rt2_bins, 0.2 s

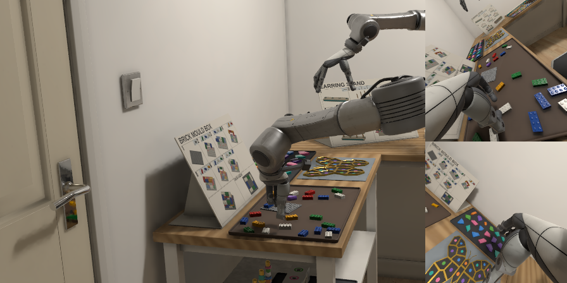R 526 -421 297, 0 0 -100, 100 0 0, 104, tips 9 -10 133, 25 112 135, 7 113 135, -11 113 131. L 652 235 41, 0 0 -100, -7 100 0, 11, tips 16 -31 123, 18 -70 124, 7 -46 80, -11 -43 71. Camera 469 1637 528, 24 -95 -19, -97 -23 -6

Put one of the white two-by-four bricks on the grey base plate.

0 128 128 128 128 128 128 0 128 128 128 128 128 128 128 128 128 128 128 128 123 128 118 128 128 129 229 128 128 128 128 128 128 128 128 128 128 128 128
